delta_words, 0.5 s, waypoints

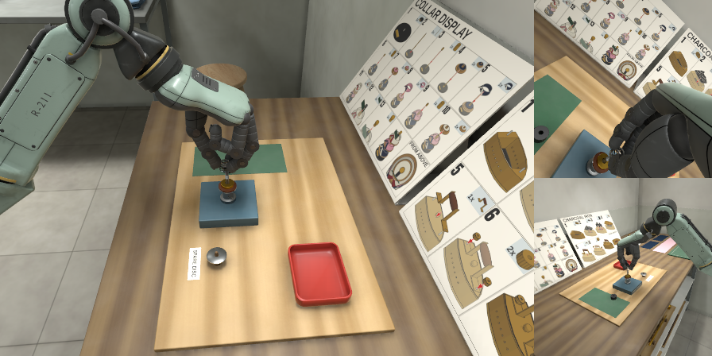R -59 362 471, 4 100 -4, 99 -4 10, 5, tips 20 41 148, 31 65 150, 8 67 150, -13 50 69. Camera 480, 2 65 76, 100 -3 0

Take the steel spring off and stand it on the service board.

R left 4 down 6 away 49 tipaway 0 close 5t500510497i499495499m500493497r500501499
